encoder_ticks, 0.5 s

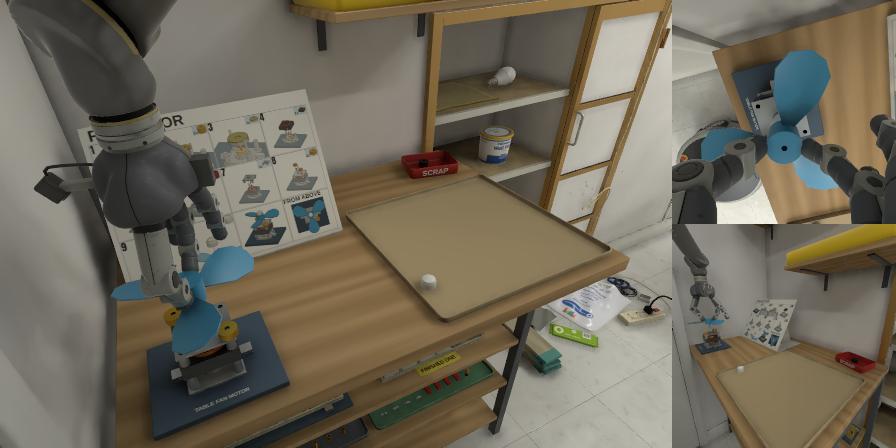R joints -42 58 8 69 -28 62 54, 543 491 177, 3 -2 -100, 95 -30 4, 32, tips 0 -28 176, 30 95 177, 0 27 178, -30 94 176. Torso joints 903. Base. Camera 117 463 488, 78 -32 -55, -41 -91 -5
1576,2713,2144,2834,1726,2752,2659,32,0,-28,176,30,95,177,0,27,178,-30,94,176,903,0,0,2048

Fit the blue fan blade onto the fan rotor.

1574,2743,2141,2825,1731,2726,2668,17,0,-20,174,30,95,177,0,15,175,-30,95,176,903,0,0,2048
